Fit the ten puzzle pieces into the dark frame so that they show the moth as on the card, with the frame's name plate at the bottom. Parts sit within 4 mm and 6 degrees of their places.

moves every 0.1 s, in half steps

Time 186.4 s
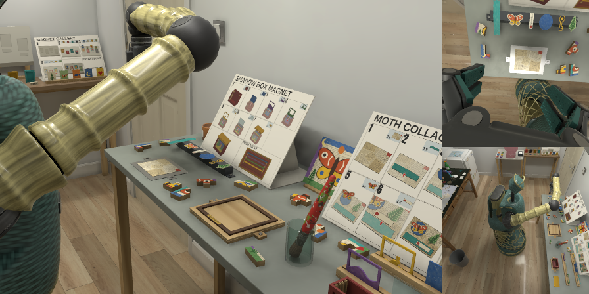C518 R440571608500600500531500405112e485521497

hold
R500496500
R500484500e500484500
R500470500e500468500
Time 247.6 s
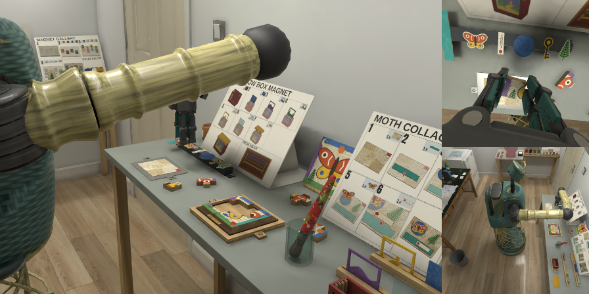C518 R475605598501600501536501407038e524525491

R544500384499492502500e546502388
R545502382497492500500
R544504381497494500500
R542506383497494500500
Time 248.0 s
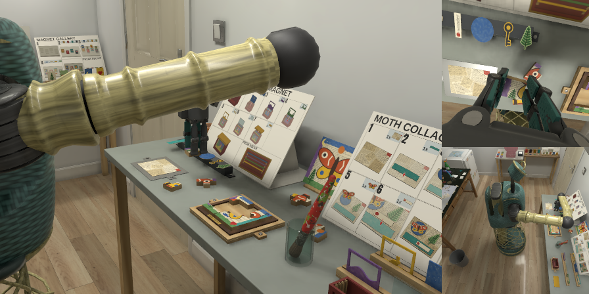C518 R484606573501600501541501409038e533524465

R542508383497492500500e523508379
R544512381497492500500e519512371
R544514381497492500500e512512371
R544518384497494500500e505516373
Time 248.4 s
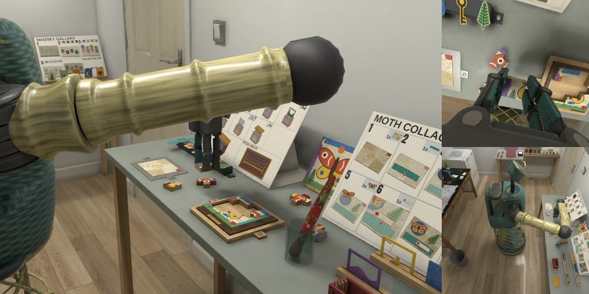C518 R493608547500600501546501411038e537526438

R542522387497494500500e499522374
R537530396500494500500
R533534410500494500500
R523536438498494499500
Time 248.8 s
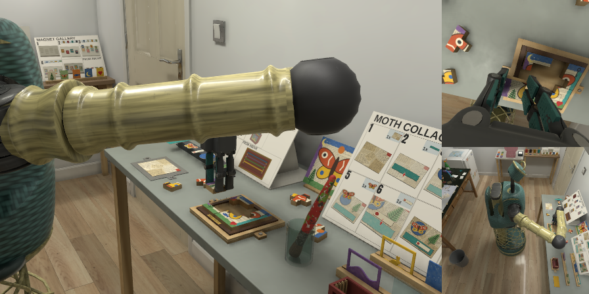C518 R501613527500600501549501413038e536531413

R514536463
R506522485
R501508496
hold
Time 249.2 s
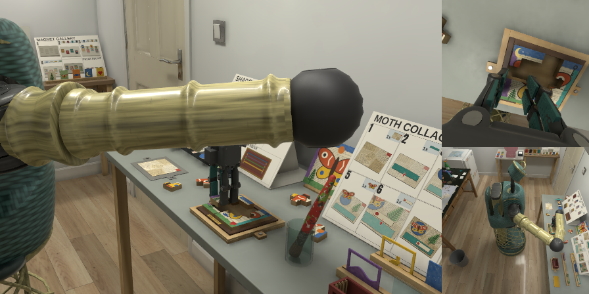C518 R504619520501600500551500414038e535533408

hold
hold
R499500502
R498502503
R498506503
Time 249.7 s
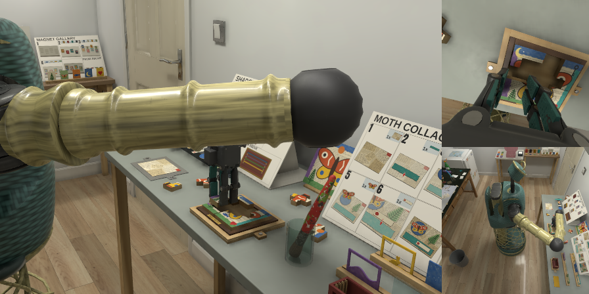C518 R503619520501600500551500414038e535533408

R499510502
R500512500
R500512500
R500510500
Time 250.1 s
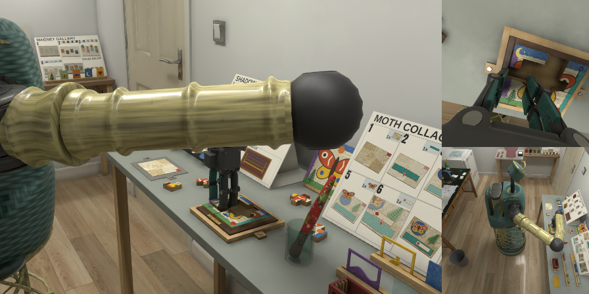C518 R503622520500600500551500414038e536534409

R499510502
R496506502
R494504501
R494502501
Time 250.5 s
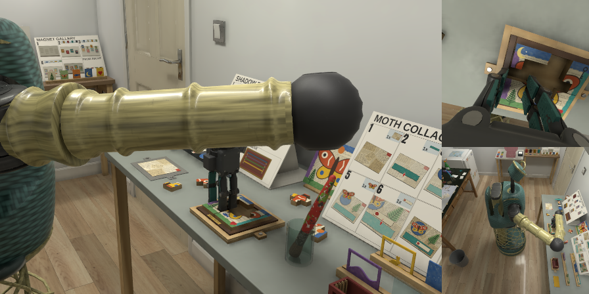C518 R503623521501600500551500414038e536535410

R497502500
hold
hold
R500500500500500500510
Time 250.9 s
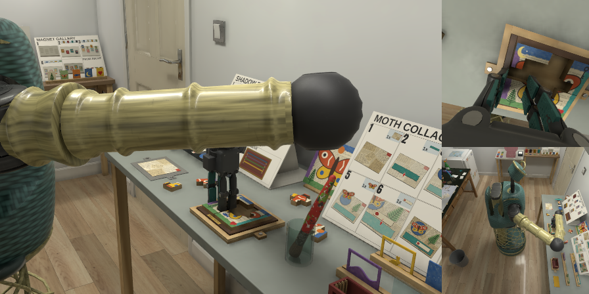C518 R503624521500600500551500414038e536535410

R500500500500500500505
hold
hold
R497498500
R497486500
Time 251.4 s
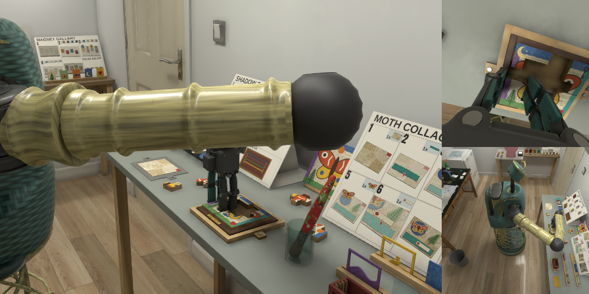C518 R503624521500600500551500414043e536535410

R496472502500498500521
R482464514500496500500e502488511
R465466532500494500500e506490536
R443476548499490502500
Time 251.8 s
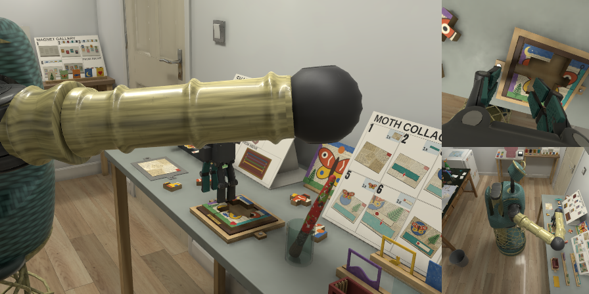C518 R499617524500600500553500415064e536532413

R427482561499488502500
R419488568500486500500
R415494570500486500500e504492611
R417500568500486500500e500496610
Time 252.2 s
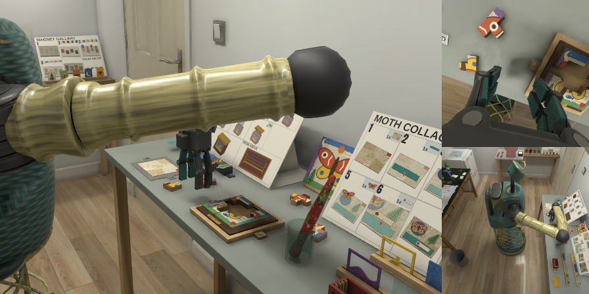C518 R482614537500600500561500421064e538529435

R419504568500486500500e495498610
R426506562502488501500e490504603
R435510552502490501500e489508588
R455516539502492501500
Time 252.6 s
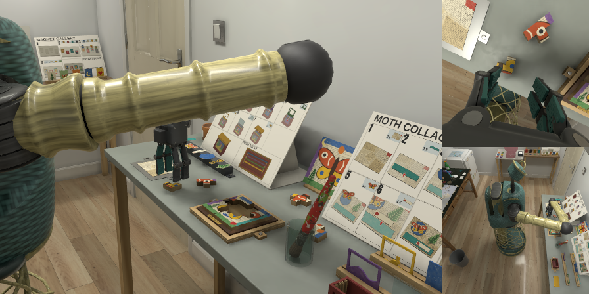C518 R466616551500600500568499427064e535529458

R470518525
R485510511502498501500
R495504504
R500500500
